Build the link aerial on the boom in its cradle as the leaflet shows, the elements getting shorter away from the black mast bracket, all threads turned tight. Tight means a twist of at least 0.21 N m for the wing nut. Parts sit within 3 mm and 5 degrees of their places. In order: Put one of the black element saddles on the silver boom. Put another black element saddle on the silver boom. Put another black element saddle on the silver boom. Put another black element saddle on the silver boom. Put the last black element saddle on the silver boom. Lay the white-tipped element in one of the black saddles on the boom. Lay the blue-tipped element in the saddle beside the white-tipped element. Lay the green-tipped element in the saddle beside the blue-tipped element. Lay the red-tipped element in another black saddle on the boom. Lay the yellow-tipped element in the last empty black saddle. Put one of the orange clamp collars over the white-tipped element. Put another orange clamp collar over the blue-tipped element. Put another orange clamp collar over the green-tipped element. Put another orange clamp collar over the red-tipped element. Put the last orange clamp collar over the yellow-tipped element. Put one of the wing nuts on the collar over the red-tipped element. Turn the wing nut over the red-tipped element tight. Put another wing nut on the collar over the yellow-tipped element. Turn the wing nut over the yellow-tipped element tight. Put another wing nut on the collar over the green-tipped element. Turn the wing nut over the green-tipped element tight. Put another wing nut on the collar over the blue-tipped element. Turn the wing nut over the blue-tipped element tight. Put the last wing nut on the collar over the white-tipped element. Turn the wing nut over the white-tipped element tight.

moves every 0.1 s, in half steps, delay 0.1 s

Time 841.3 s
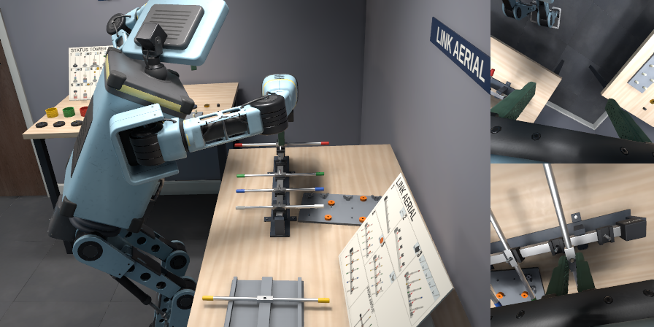C526 R519680649499600499508501600013e506621577 L438620709500600501473499596110e371587740

R508516548502498496500
hold
hold
hold
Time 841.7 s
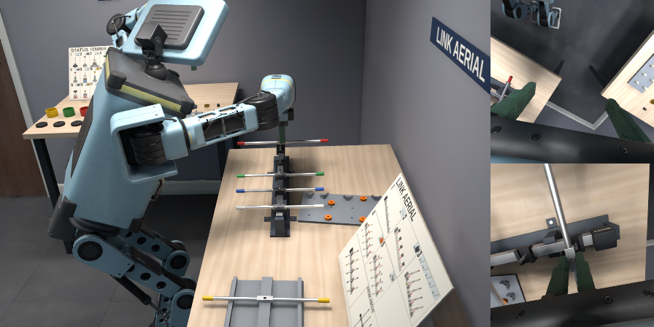C526 R521683658500600500507500600013e503623583 L438620709500600501473499596110e371587740

hold
hold
R494502511
R487504520500502500500
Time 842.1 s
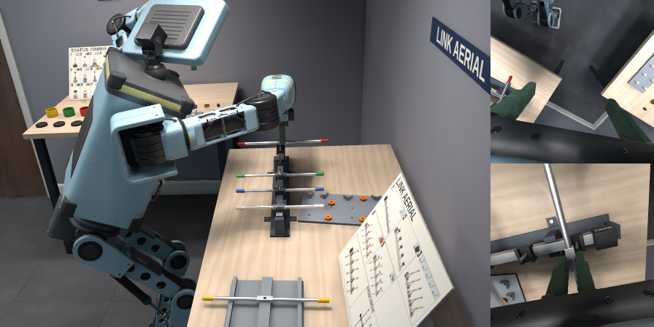C526 R521683658500600500507500600013e503623584 L438620709500600501473499596110e371587740

R487506516
R495506504
R500506500
R502508501
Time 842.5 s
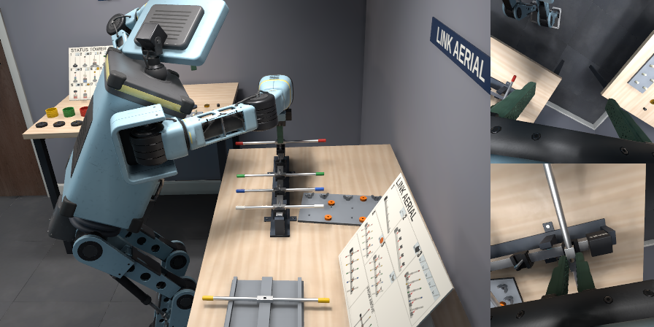C526 R519684661500600500508500600013e502624586 L438620709500600501473499596110e371587740

R500510500
R500510500
R500506500
hold
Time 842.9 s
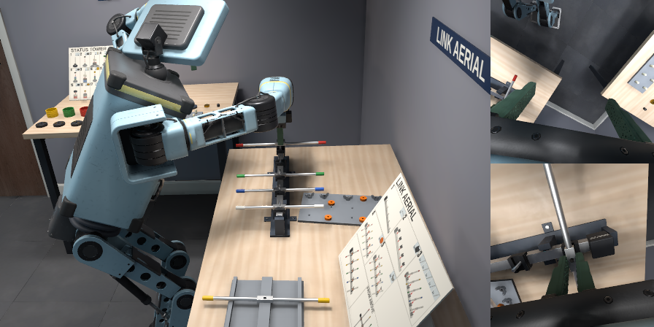C526 R519686661500600500508500600013e502625586 L438620709500600501473499596110e371587740

hold
R500510500
R499518497
R501516498
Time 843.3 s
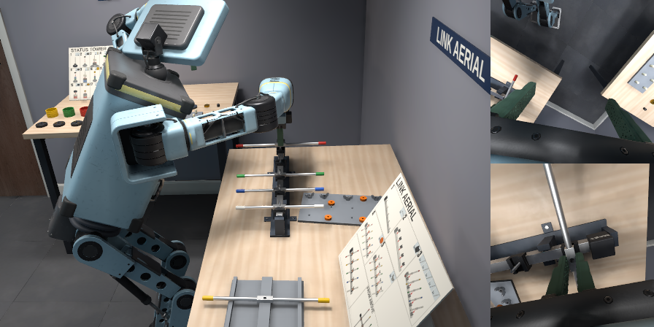C526 R519687661500600500508500600013e502626586 L438620709500600501473499596110e371587740

R501508498
R500506500
R500508500
R500508500
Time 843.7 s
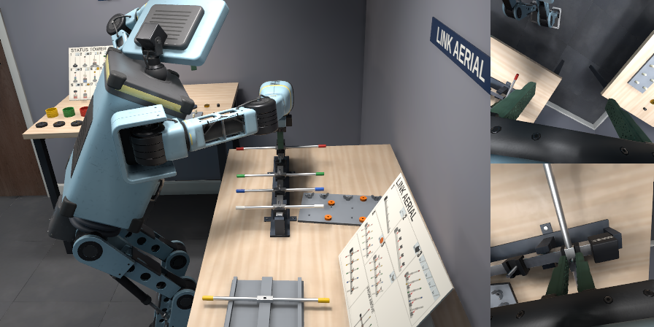C526 R519689661500600500508500600013e502627586 L438620709500600501473499596110e371587740

R500508500
hold
hold
hold
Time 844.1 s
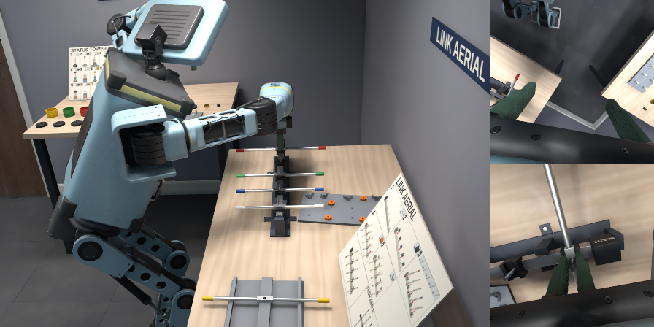C526 R519691661500600500508500600013e502628586 L438620709500600501473499596110e371587740

R500500500500500500510
R500500500500500500509
hold
hold
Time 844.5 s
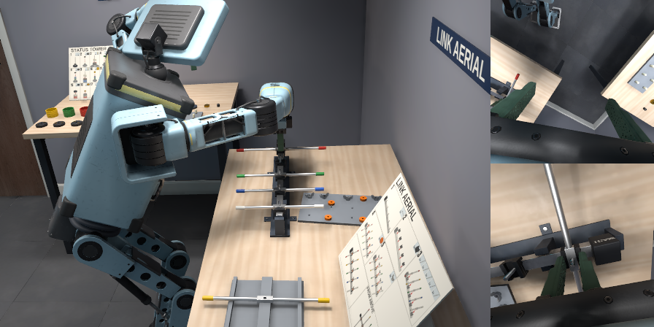C526 R519691660500600500508500600022e502628586 L438620709500600501473499596110e371587740

R500476500
R498434499e501460498
R496416473e513448468
R492434430500500500503e529456425
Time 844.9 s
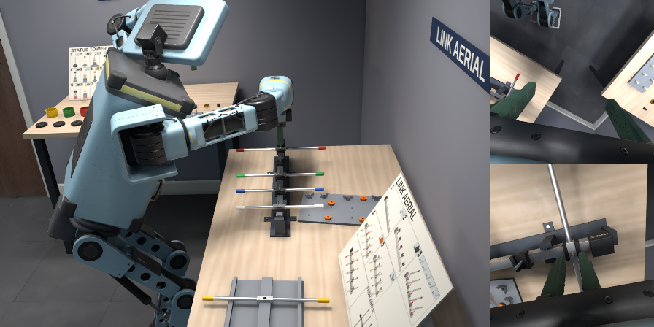C526 R518679659501600500508500600022e503621583 L438620709500600501473500596110e371587740

R489466394499500502500e537476390
R486492379e532490374
R486508374e523498374
R485514372e512502372
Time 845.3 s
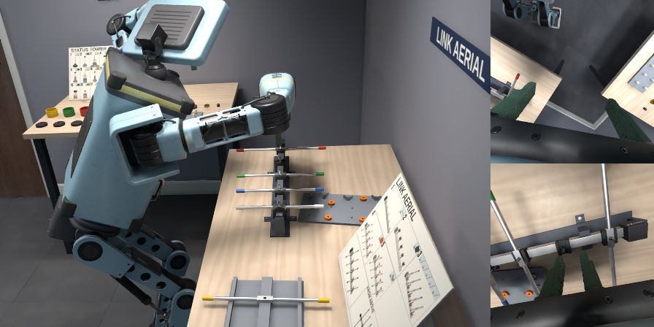C526 R516676634501600500508500600025e510617557 L438620709500600501473500596110e371587740

R484514371e502504371
R486514370499502502500e491502374
R486516370
R485514372
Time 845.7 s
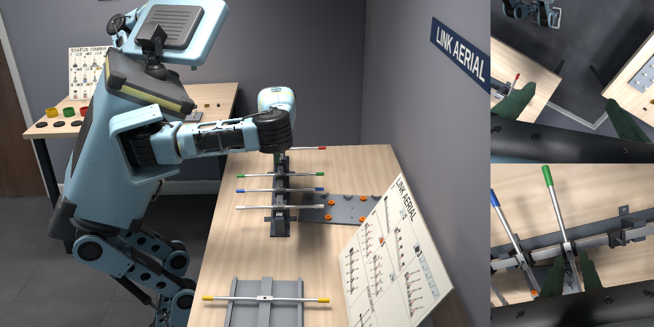C526 R513678606501600500509500600025e508618529 L438620709500600500473500596110e371587740

R484514371
R484514371
R485512372499500502500e434508382
R487512373
